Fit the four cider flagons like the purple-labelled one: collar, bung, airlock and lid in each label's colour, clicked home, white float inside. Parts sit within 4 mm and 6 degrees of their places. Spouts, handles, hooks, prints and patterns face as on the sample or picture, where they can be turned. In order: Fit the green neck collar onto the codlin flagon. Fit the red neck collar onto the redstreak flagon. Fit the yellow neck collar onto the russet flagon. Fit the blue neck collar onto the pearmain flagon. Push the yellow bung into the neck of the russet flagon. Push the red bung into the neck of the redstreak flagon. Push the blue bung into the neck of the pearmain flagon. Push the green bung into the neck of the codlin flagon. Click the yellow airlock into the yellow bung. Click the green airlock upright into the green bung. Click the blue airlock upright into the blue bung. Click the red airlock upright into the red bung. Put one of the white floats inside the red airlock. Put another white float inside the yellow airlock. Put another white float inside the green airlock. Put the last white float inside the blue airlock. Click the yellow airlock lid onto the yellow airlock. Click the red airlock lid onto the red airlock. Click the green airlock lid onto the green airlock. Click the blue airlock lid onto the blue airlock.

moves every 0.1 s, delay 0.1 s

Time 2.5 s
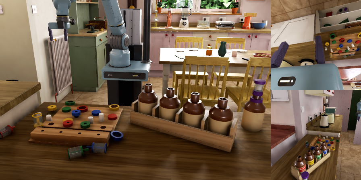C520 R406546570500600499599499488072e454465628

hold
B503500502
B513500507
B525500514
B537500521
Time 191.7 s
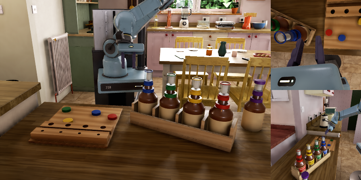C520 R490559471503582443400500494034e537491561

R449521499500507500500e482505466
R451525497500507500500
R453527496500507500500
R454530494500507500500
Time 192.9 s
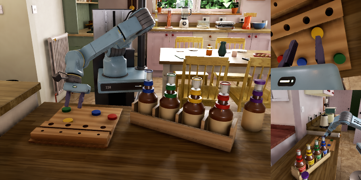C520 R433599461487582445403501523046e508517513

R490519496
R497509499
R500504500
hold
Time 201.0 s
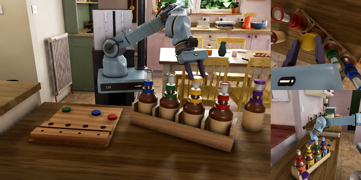C520 R554560441523581445406503465039e547513550

R500498500
R499494500
R498494501
R496490503
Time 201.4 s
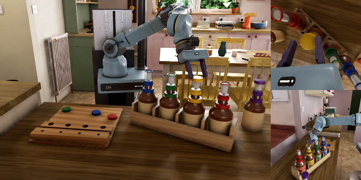C520 R553559441520582446406500465048e547513549

R492484506
R482481509
R472482511500502500500
R461483513500503500500e491479510
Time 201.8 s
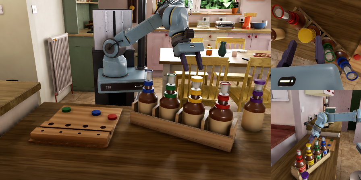C520 R548552444520582446406500465048e545508552

R454486515500503500500e488477510
R451490515501503500500e485477508
R450493516501503500500
R451497515500504500500
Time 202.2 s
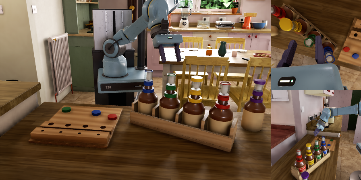C520 R527546451518582446405501470048e540497556

R451501515500504500497
R452506515501504500500
R451511515501504500500
R455518514500504501500
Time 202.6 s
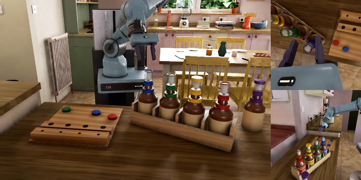C520 R506547457515582445403501475045e532489558

R457525513500505501500e491498490
R462530512500505500500e493503485
R465536511500505500500
R470541510501505500500
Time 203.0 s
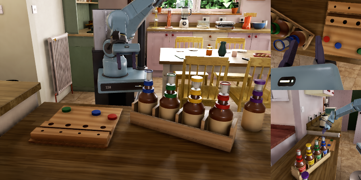C520 R487559463510582444402500482045e527487554

R476544508501504500500
R480548507500504500500e502524471
R484548505500504500500e506530470
R488550504500503500500e507535470
